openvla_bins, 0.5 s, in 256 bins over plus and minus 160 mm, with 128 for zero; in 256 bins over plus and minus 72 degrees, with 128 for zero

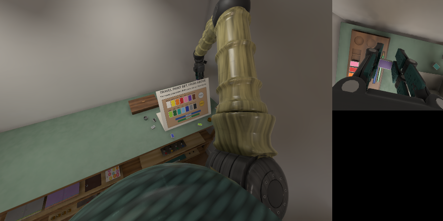R 310 -297 1046, 25 60 76, 33 68 -65, 29. Base. Head -33 48. Camera 726, 0 -67 -74

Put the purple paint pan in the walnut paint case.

82 126 207 128 124 124 49 128 128 128 128 128
